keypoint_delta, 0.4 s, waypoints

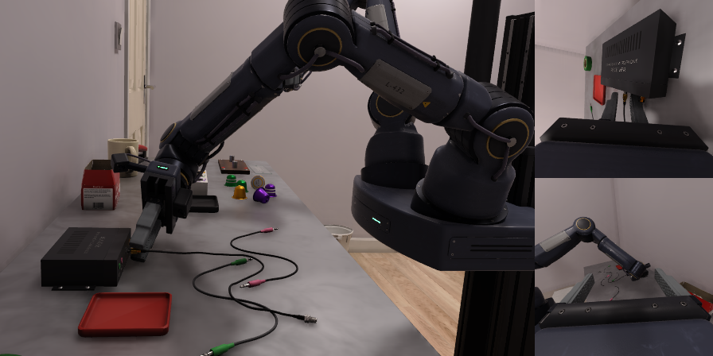R -14 -16 1088, -27 7 -96, -96 -1 27, 110. L -167 233 673, -14 55 -82, -8 82 57, 21. Camera 1058, 1 18 98, 100 -6 0

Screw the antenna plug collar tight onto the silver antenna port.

R500500500500501500500500500 L503478480494534545495558539
